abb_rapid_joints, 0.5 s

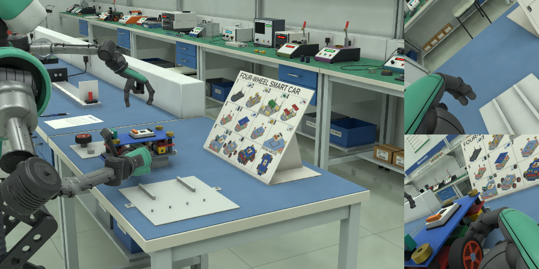R joints -4 59 -25 127 136 -4 -25, 403 -69 59, 8 94 -32, 98 -2 17, 55, tips 14 7 124, 25 77 125, 6 77 125, -11 43 56, -22 41 51. L joints 108 70 -99 106 69 -59 42, 568 300 138, 0 0 -100, -100 1 0, 66, tips 15 -6 124, 23 -88 126, 6 -87 126, -10 -40 66, -21 -39 60. Torso joints 214. Base. Camera -134 -1623 583, 43 86 -27, 89 -45 -1
T_ROB_R: MoveAbsJ [-4.3,59.3,-25.4,126.9,135.7,-4.1,-24.6], vmax, fine, tool0;
T_ROB_R: g_MoveTo 55.1;
T_ROB_R: Set_thumb [13.6,7.3,123.8];
T_ROB_R: Set_index [24.5,77.4,125.0];
T_ROB_R: Set_middle [6.0,77.4,124.8];
T_ROB_R: Set_ring [-10.6,43.1,56.0];
T_ROB_R: Set_little [-22.0,41.3,51.3];
T_ROB_L: MoveAbsJ [108.2,70.2,-99.1,106.5,69.0,-59.3,42.4], vmax, fine, tool0;
T_ROB_L: g_MoveTo 66.5;
T_ROB_L: Set_thumb [14.5,-5.9,124.3];
T_ROB_L: Set_index [23.5,-87.5,125.7];
T_ROB_L: Set_middle [5.8,-87.2,125.5];
T_ROB_L: Set_ring [-10.1,-39.9,66.1];
T_ROB_L: Set_little [-21.1,-39.1,59.9];
Set_torso [214.1];
Set_base [0.0,0.0,0.0];

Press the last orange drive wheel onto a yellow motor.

T_ROB_R: MoveAbsJ [-15.0,57.9,-11.5,125.5,137.3,-12.7,-25.9], vmax, fine, tool0;
T_ROB_R: g_MoveTo 84.2;
T_ROB_R: Set_thumb [15.3,-4.1,123.4];
T_ROB_R: Set_index [24.3,96.3,125.1];
T_ROB_R: Set_middle [6.1,96.5,124.9];
T_ROB_R: Set_ring [-9.5,39.4,62.4];
T_ROB_R: Set_little [-21.3,39.4,58.8];
T_ROB_L: MoveAbsJ [108.2,70.1,-99.1,106.5,69.1,-59.4,42.4], vmax, fine, tool0;
T_ROB_L: g_MoveTo 66.6;
T_ROB_L: Set_thumb [14.5,-6.2,124.3];
T_ROB_L: Set_index [23.5,-87.4,125.7];
T_ROB_L: Set_middle [5.9,-87.3,125.5];
T_ROB_L: Set_ring [-10.2,-39.8,66.0];
T_ROB_L: Set_little [-20.7,-39.1,60.0];
Set_base [0.0,0.3,0.0];
